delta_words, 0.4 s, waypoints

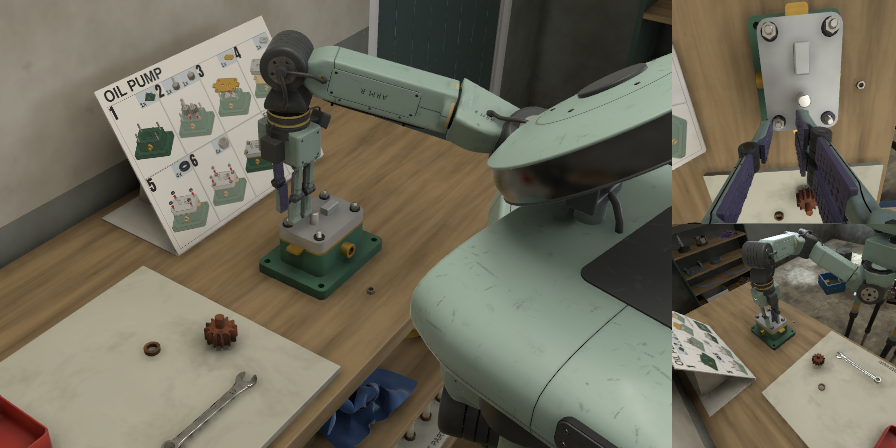R -65 721 1083, 0 100 0, 76 0 -64, 25. Base. Camera 848, 1 57 82, 100 -1 0

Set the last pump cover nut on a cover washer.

R right 57 up 8 near 25 ccw 49 B500500500
